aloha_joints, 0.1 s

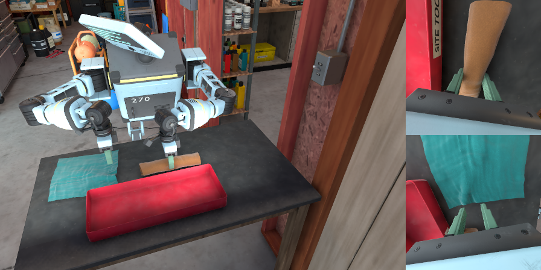R joints 122 44 -80 106 91 -100 -31, 510 -215 89, 0 -2 -100, -100 -4 0, 34. L joints 117 13 -82 84 84 -96 -19, 540 21 36, 0 0 -100, -100 -2 0, 42. Torso joints 315. Base. Camera 1428 -81 782, -79 22 -57, 27 96 0
[2.044, 0.231, -1.437, 1.471, 1.459, -1.669, -0.325, 0.38, 2.132, 0.774, -1.401, 1.845, 1.594, -1.739, -0.544, 0.31, 0.315, 0.000, 0.000, 0.000]

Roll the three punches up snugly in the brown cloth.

[2.031, 0.214, -1.451, 1.405, 1.439, -1.642, -0.373, 0.34, 2.134, 0.775, -1.400, 1.846, 1.595, -1.740, -0.543, 0.31, 0.314, 0.000, 0.000, 0.000]
